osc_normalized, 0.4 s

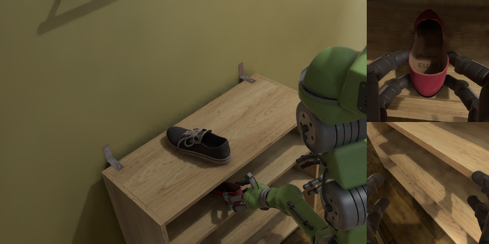R 385 -112 424, 56 68 -47, 78 -63 0, 112, tips 18 -64 146, 18 64 147, -18 64 147, -18 -64 147. L 465 154 478, 87 10 -49, 11 -99 0, 43, tips 18 30 147, 18 -29 146, -18 -27 146, -18 29 146. Camera -340 809 1620, 67 -42 -61, -61 -78 -14

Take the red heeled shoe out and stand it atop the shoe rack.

[-0.020, 0.000, 0.016, -0.007, -0.003, 0.021, -0.64, 0.000, 0.038, 0.002, 0.000, -0.028, -0.002, 0.000, -0.028, -0.002, 0.000, 0.028, -0.002, -0.025, -0.011, 0.013, 0.003, -0.020, -0.035, 0.67, 0.000, -0.119, -0.054, 0.000, 0.153, -0.089, 0.000, 0.143, -0.086, 0.000, -0.155, -0.085]
